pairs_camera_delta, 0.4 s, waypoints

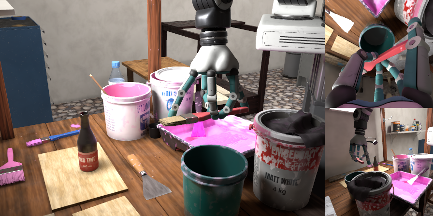R 120 10 734, 5 99 15, 32 13 -94, 12, tips 0 -16 146, 96 -31 142, 8 11 146, -7 11 146, -93 -30 144. Camera 544, 0 -93 -38

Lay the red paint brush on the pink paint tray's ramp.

position x=-3 y=-16 z=+19 rotation rx=-0.3 ry=+21.4 rz=+4.6 grip=-12 thumb thumb_x=+0 thumb_y=+15 thumb_z=-9 index index_x=+0 index_y=+0 index_z=+0 middle middle_x=-2 middle_y=-13 middle_z=-6 ring ring_x=+2 ring_y=-10 ring_z=-5 little little_x=+1 little_y=+1 little_z=+1
